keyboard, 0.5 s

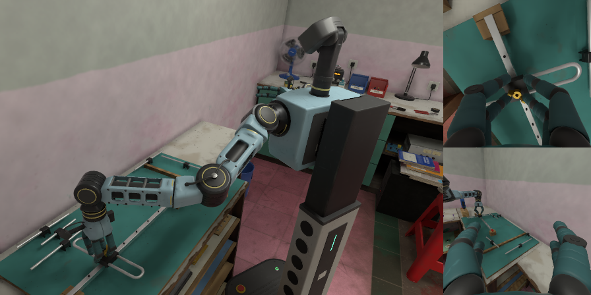R 238 435 1329, -92 7 -39, -40 -12 91, 112, tips 19 -66 131, 19 66 131, -19 66 131, -19 -66 131. L -285 700 633, 0 100 0, -69 0 72, 18, tips 19 17 131, 19 -17 131, -19 -17 132, -19 17 132. Base. Camera 804, 4 47 88, 100 -9 0

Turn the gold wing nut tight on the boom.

L> a3 w8 e27 x1 ring 0 -1 -1
